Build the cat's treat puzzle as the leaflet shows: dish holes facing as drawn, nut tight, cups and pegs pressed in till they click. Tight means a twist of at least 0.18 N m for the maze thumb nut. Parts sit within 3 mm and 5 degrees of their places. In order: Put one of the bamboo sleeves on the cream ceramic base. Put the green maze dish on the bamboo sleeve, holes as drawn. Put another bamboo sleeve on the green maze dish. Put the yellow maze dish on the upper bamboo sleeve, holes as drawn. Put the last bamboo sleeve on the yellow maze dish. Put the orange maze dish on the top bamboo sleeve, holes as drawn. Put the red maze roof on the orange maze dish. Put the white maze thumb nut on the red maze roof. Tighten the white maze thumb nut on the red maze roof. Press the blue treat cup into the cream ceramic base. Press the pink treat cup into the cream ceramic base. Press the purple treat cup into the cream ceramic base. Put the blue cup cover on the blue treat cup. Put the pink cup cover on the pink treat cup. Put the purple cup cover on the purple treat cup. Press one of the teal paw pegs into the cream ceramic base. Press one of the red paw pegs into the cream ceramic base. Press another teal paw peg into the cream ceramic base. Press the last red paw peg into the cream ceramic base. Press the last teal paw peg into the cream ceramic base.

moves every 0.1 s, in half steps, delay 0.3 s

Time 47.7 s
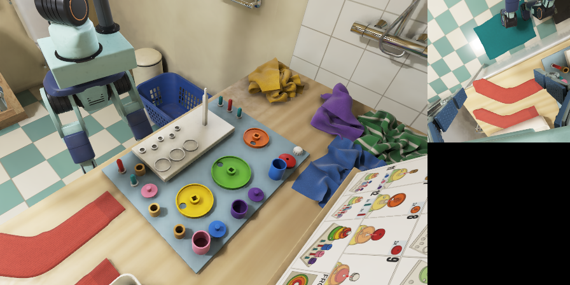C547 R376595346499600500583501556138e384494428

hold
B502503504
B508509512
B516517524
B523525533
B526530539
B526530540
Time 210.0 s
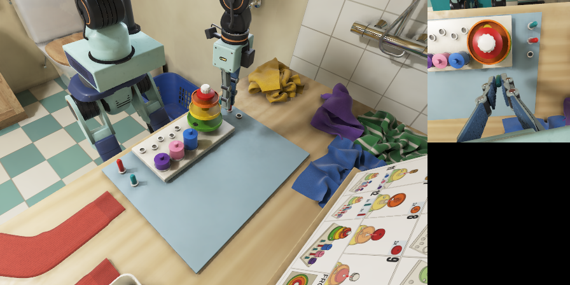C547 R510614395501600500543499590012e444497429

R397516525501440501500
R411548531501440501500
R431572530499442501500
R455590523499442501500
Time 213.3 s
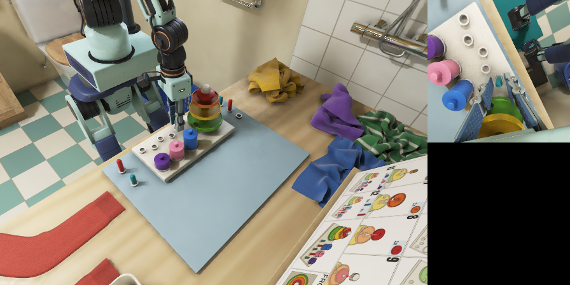C547 R476643401500600500446500584028e438497423

R503444500
R506420500
R511404500
R518398501
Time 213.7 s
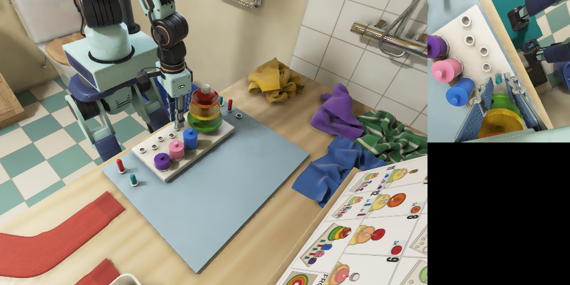C547 R476639402500600500446500584028e436496426

R534400502
R547404504
R562420508
R579440516
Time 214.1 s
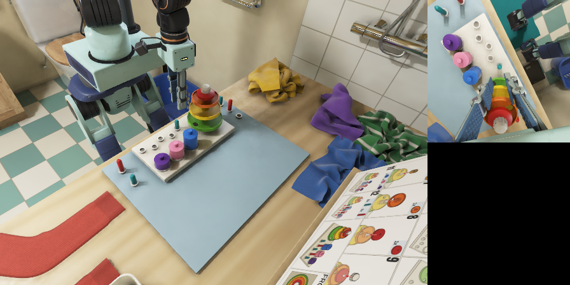C547 R479618402500600499447501585028e428491441

R591468527
R594500539
R585526550501500499500
R573546560
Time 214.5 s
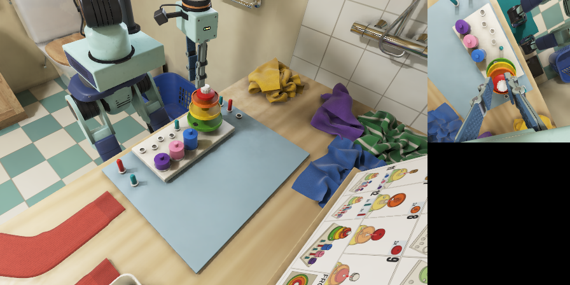C547 R493602404500600499447500585028e427490446

R561560566
R547568566
R539574566
R530580563
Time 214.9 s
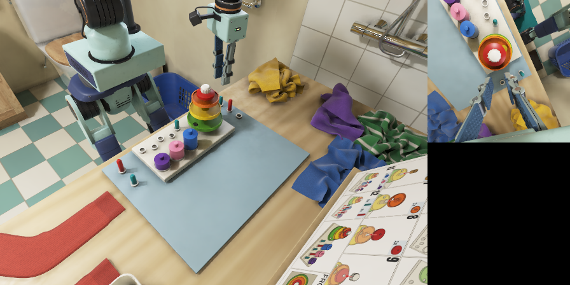C547 R511609416499600500447500585028e437493437

R522576546
R512566528
R504542513
hold
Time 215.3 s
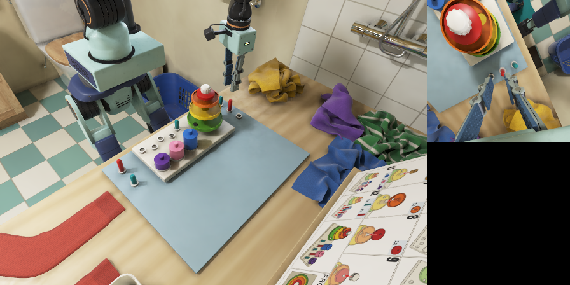C547 R519625429500600500447500584028e450498431

R500502500
hold
hold
R500516500
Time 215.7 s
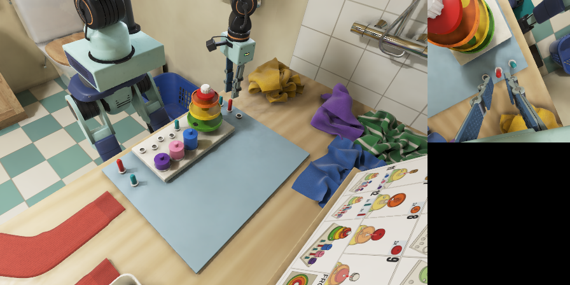C547 R520633432500600500446500584028e457502430

R500534500
R500548500e530522484
R500552500499500501500e532526484
R499544501
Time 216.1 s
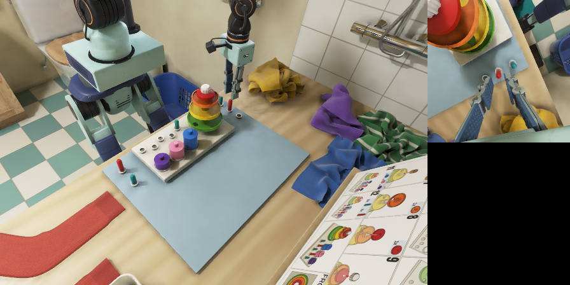C547 R520635432500600500447500584028e457502429

R500528500
R499514499
R500504500
hold
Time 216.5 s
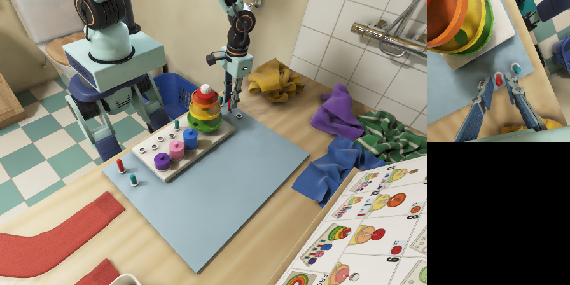C547 R520645432499600500447500584028e464507426

hold
R500500500500500500472
hold
hold
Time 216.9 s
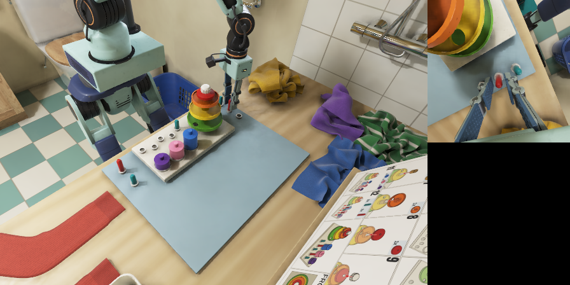C547 R520646432500600500447500585028e465508426

hold
hold
hold
hold
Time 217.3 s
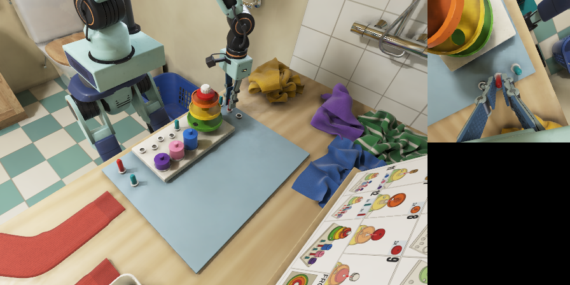C547 R520646432500600500447500585013e465508426

hold
R500482500
R500460497
R500434492
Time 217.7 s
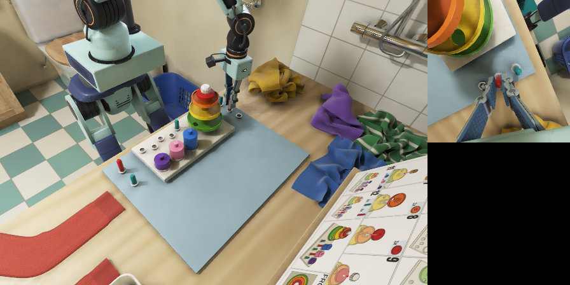C547 R520646432500600500447500585012e465508426

R500418480
R497412463
R497414446
R494424432
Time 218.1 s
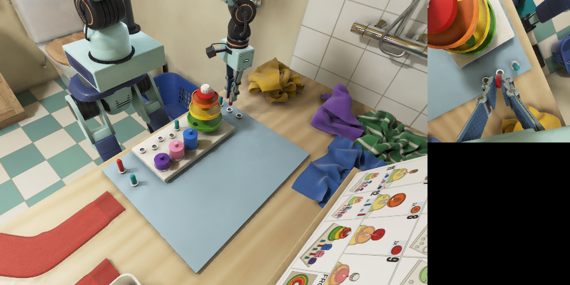C547 R520635431500600500447500585012e459504428

R491434421
R481446414500500500500
R469458414
R455468414500500500500
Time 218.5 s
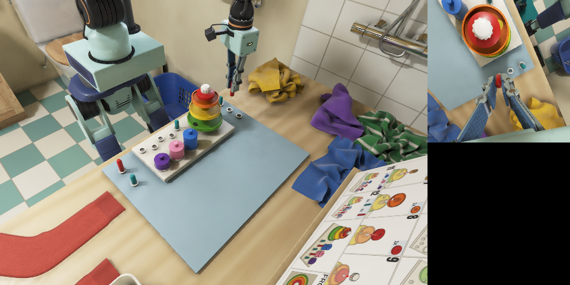C547 R519618418500600500447500585012e448498429

R441482423
R424498437
R412510456
R406522475
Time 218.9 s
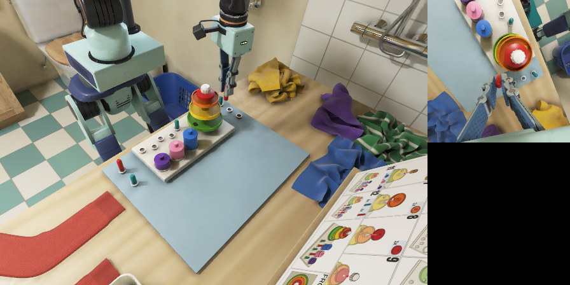C547 R509609398500600500447500585012e439496428

R407534490
R411548499
R417558505
R429570506
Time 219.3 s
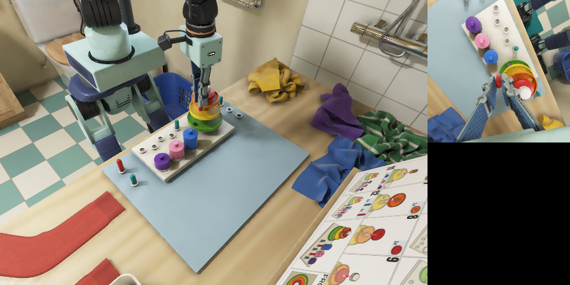C547 R489613391500600500447500585012e431493433

R448576508
R470570505
R489552503
R497528503
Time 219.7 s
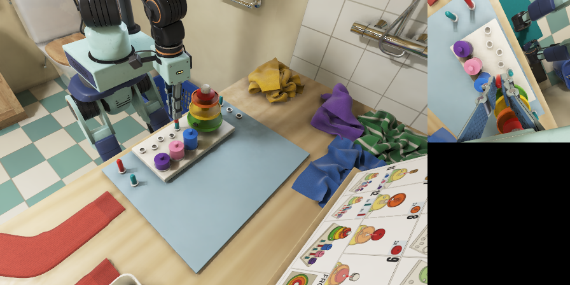C547 R475626393500600500447500585012e429493433

hold
hold
hold
R499508499
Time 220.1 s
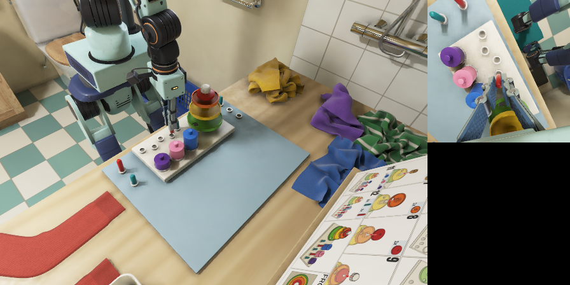C547 R472636393500600500447500585012e431495426

R497516497
R499520499
R500520500
R500520500
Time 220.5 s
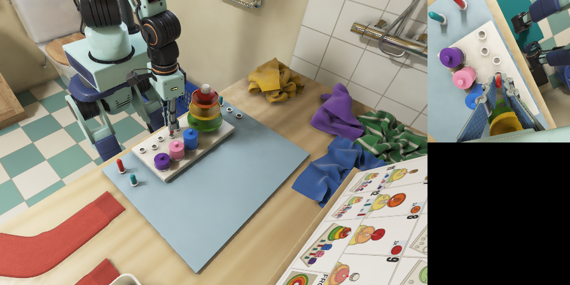C547 R472637393500600500447500585012e432495425

R499520499
R499518499
hold
hold
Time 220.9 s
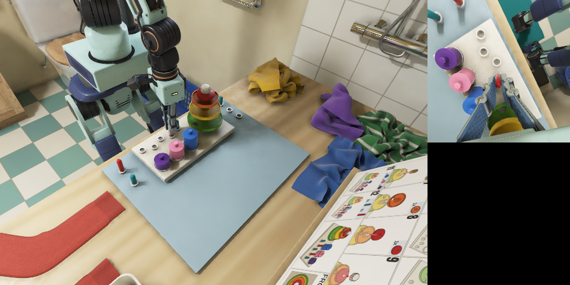C547 R472640393500600500447500585012e433497422

R499502499
R499496499
R499494499
hold
hold
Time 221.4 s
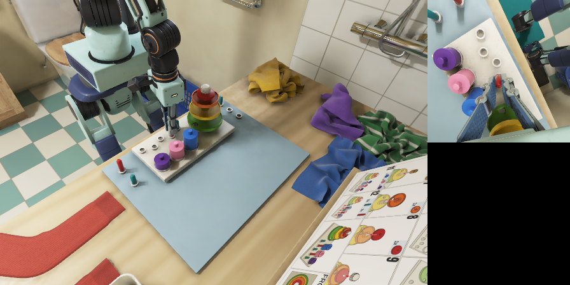C547 R472641393500600500447500585012e434497421

R500494500500500500515
hold
hold
hold
hold
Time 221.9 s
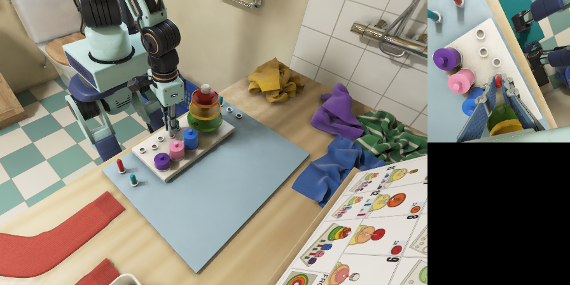C547 R472641393500600501447499585015e433497421

hold
R500492500
R500474500
R504448501
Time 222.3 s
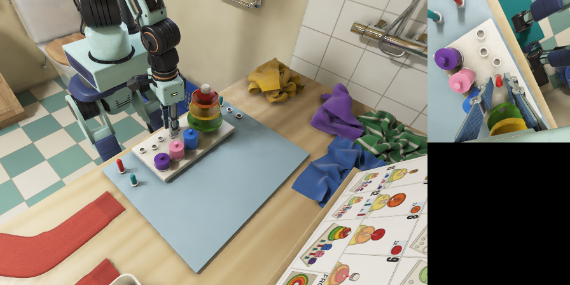C547 R472640393500600501447500585028e433497422

R511424503
R521414507500498500500
R534410514
R547416521500498500500
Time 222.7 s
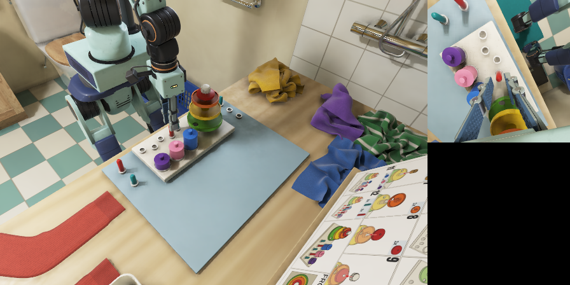C547 R472632393500600500447500585028e431495427

R560422528
R567436535501498501500
R575446543503496500500
R577462556
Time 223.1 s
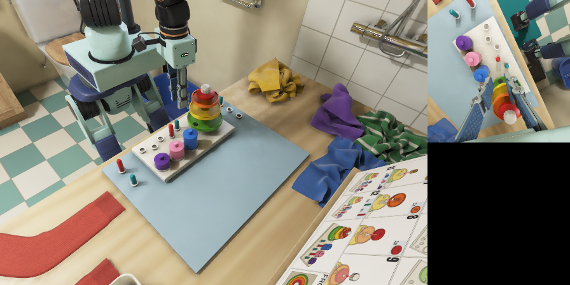C547 R480613397500600499446501584028e427491441

R574476567
R564494574500498500500
R557512581
R545530583501498499500
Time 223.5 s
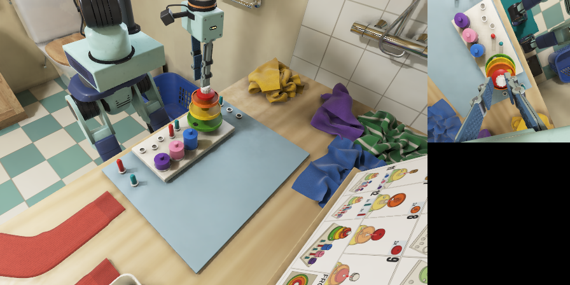C547 R498602409500600500444500583028e429491444

R535544582501498499500
R523560573500498500500e536512469
R518574565e545516463
R512584551501498499500
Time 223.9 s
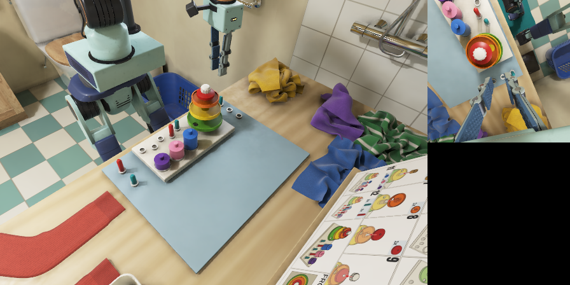C547 R508607425500600500443500582028e433492442

R509590537
R503584523501498499500
R502566510
R500540503
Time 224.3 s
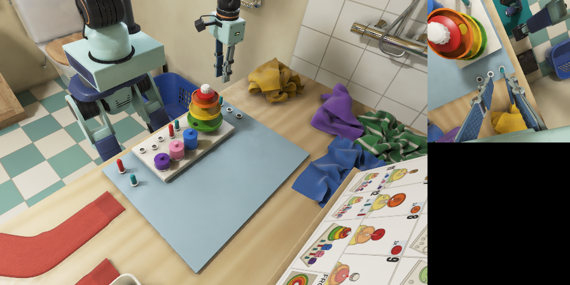C547 R511623438500600500442500581028e444495435

R500516500
hold
hold
R500500500
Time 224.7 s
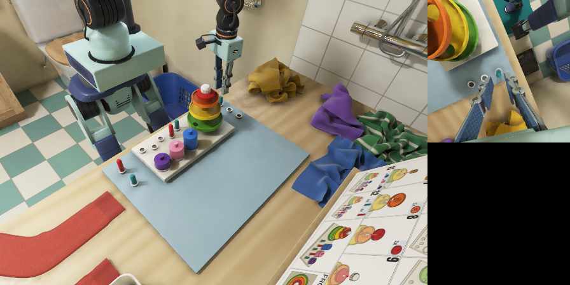C547 R512636440500600500441500581028e454500430

R500510500
R500526500
R500542500
R500550500
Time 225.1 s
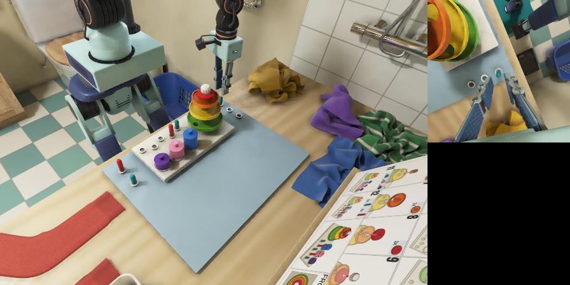C547 R512636440500600500441500581028e454500430

R500546500
R500536500
R500522500
hold
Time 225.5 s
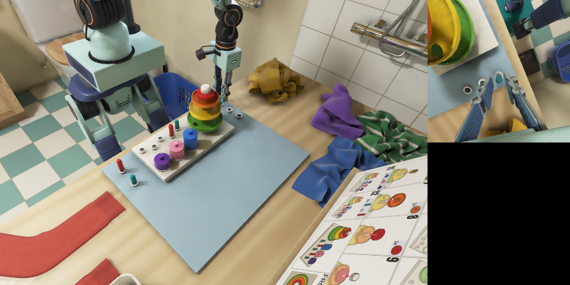C547 R512645440500600500441500581028e460504428

hold
hold
hold
R500500500500500500472
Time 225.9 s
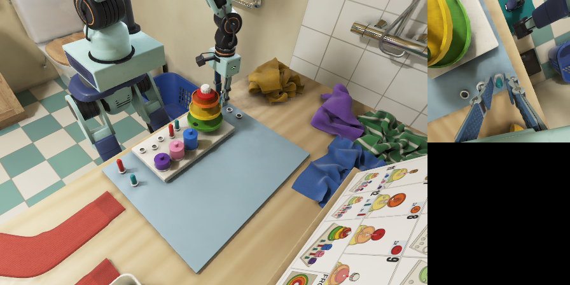C547 R512649440500600500441500581028e464507427

hold
hold
hold
hold
hold
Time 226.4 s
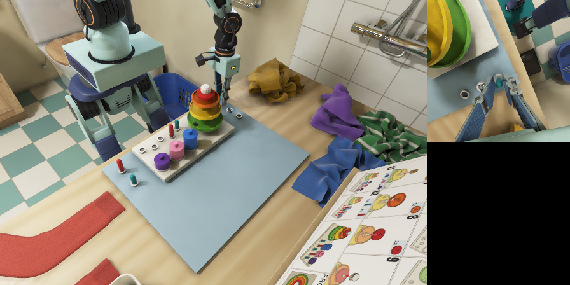C547 R512649440500600500441500581015e464507427

hold
hold
R500480500
R500454500
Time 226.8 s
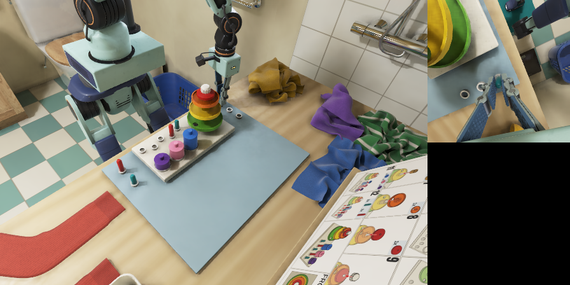C547 R512649440500600500441500581013e464507427

R500424494
R501406487
R501394479
R501396467
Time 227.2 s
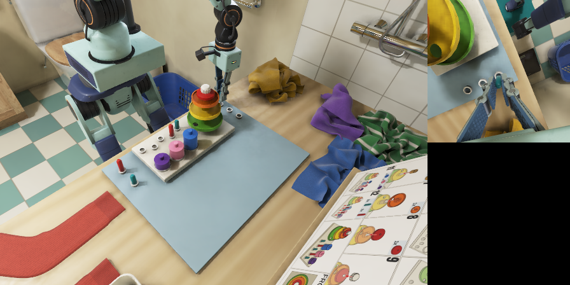C547 R512642440500600500441500581013e460504428

R500402452
R498408436
R495420422
R489434411
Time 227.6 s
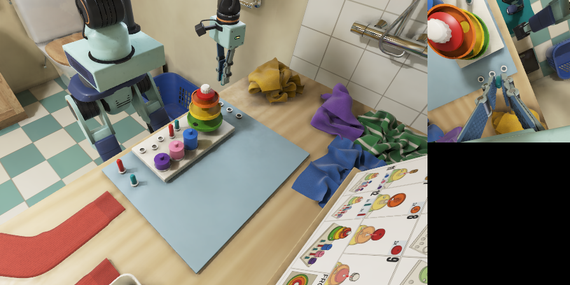C547 R512620434501600500441501581013e445496433

R478452405
R465468401
R448490407
R434508416
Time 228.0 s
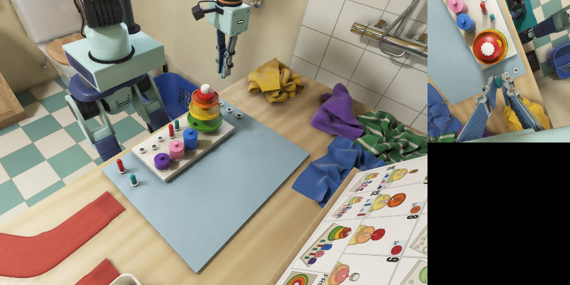C547 R509603414500600500441500581013e434493437

R420526433
R412538447
R408550463
R411556477
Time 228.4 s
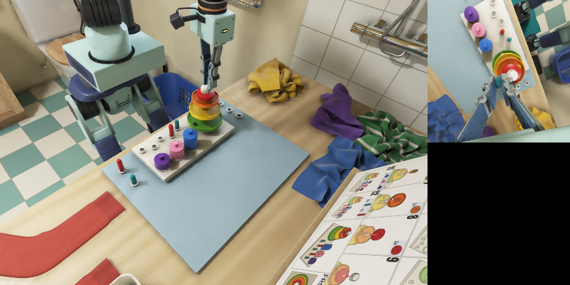C547 R495604396500600501441500581013e430492436

R414566485
R418576490
R432584495
R446588498
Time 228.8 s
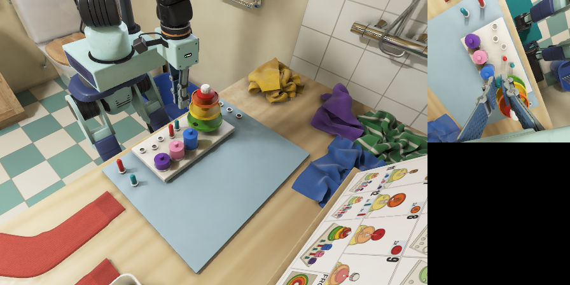C547 R478614390500600500441500581013e427491437

R467578499
R486558500
R496530501
hold
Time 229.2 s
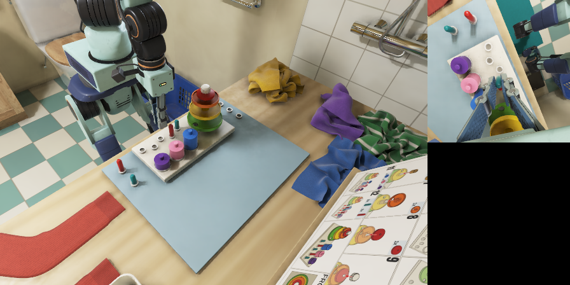C547 R464633389500600501441499581013e426493429

hold
hold
R500510500
R499518499
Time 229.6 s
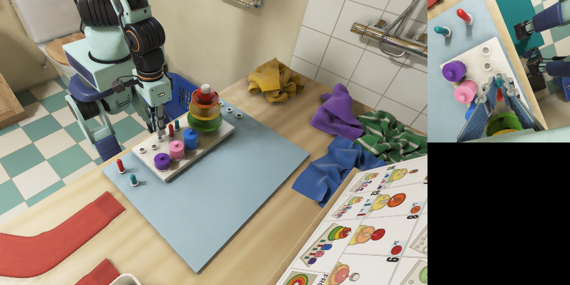C547 R463638389500600500441500581013e428496423

R499520499
R500520500
R500520500
R500520500
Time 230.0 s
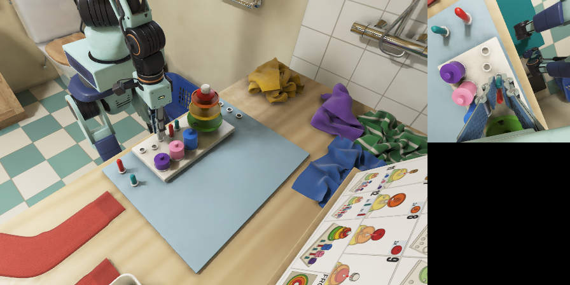C547 R463641389500600500441500581013e429497421

R500518500
hold
hold
R499502499
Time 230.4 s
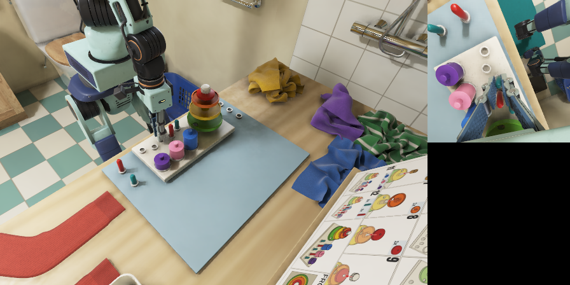C547 R463644389500600500441500581013e430498418

R499496499
R500494500
hold
hold
R499496499500500500515
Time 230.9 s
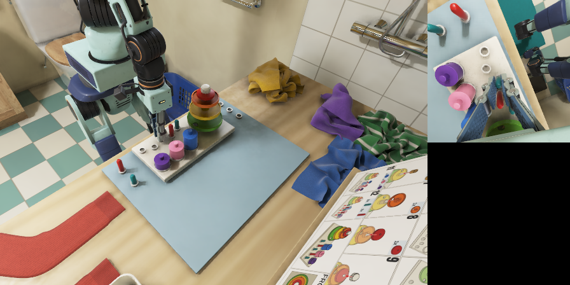C547 R463644389500600500441500581013e430498418

hold
hold
R500498500
hold
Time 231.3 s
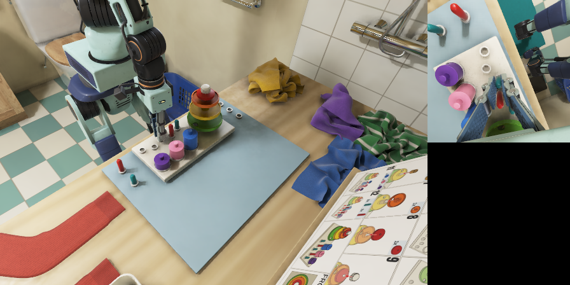C547 R463644389500600500441500581013e430498418

hold
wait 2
R500490500
R500468500
R490448487
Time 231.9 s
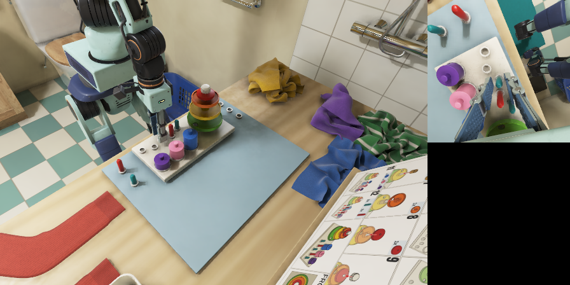C547 R463643389500600500441500581028e430498418

R471436466
R453442445
R438462431501500499500
R430486420e466508475
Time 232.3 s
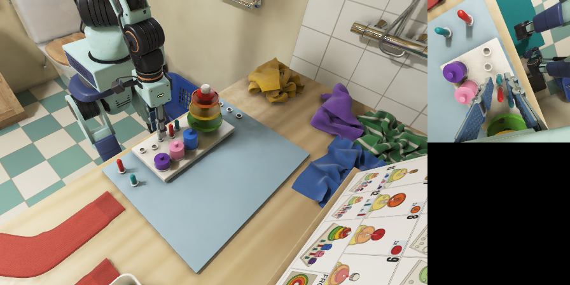C547 R462637388500600500441500581028e427495424

R428502419
R436514429
R453524448
R471522469
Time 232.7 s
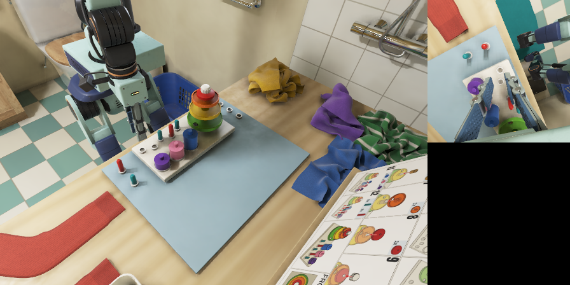C547 R448628372500600501441500581028e418495423

R489512486
hold
hold
hold
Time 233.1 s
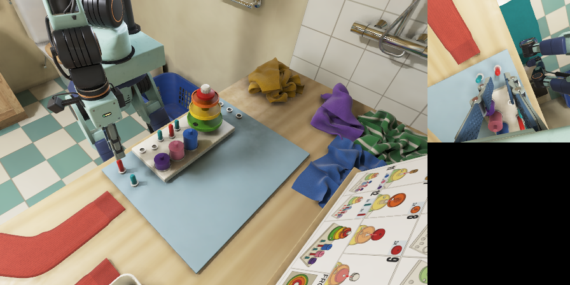C547 R439632362500600501441499581028e416498416

hold
R500516500
R499534501
R497548500
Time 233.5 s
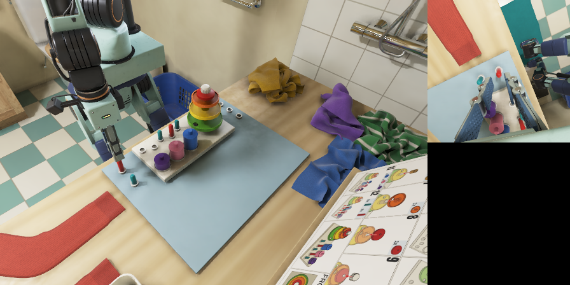C547 R439633362500600500441500581028e416498416

R500552500
R500542500
R500528500
R500514500
